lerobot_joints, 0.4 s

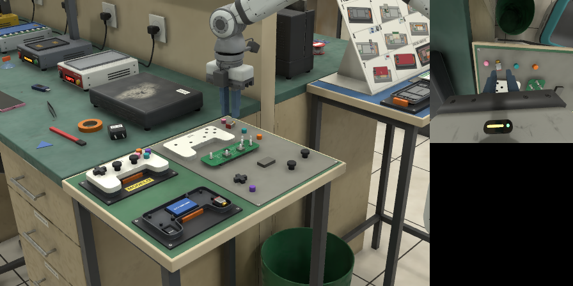R joints -28 51 69 0 60 -82, 651 320 48, -1 0 -100, -94 -34 1, 21. Torso joints 499. Camera -395 972 569, 78 -45 -44, -51 -86 -3
{"j1.pos": -28.4, "j2.pos": 51.4, "j3.pos": 69.1, "j4.pos": 0.4, "j5.pos": 60.1, "j6.pos": -82.0, "grip.pos": 19, "t1.pos": 498.8}

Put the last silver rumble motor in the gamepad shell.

{"j1.pos": -27.5, "j2.pos": 53.0, "j3.pos": 68.4, "j4.pos": 0.4, "j5.pos": 58.7, "j6.pos": -86.1, "grip.pos": 19, "t1.pos": 498.8}
